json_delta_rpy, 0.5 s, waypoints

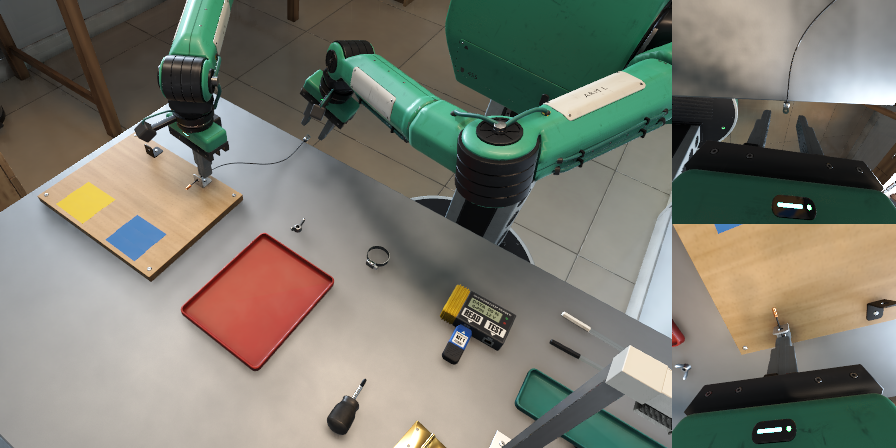R 591 -366 46, 0 1 -100, 4 -100 -1, 0. L 338 -306 41, 4 -34 -94, 12 -93 34, 38. Base. Camera 964 237 750, -50 -37 -78, -66 75 7

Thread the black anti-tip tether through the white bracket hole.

{"right": {"position": {"x": 0.0, "y": -0.2, "z": -0.1}}, "left": {"position": {"x": -1.2, "y": -11.3, "z": -26.5}, "grip": 0.22}, "base": {"forward": 0.3, "left": -0.1, "turn_left": 0.0}}
